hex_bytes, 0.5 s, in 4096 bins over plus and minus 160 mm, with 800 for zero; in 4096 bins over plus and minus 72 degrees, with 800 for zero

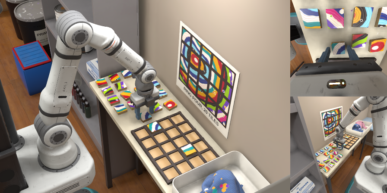R -6 1232 1237, -1 100 1, 84 0 54, 56. Camera 2057, 0 68 74, 100 0 0

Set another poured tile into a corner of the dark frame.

801807842800800800AEB
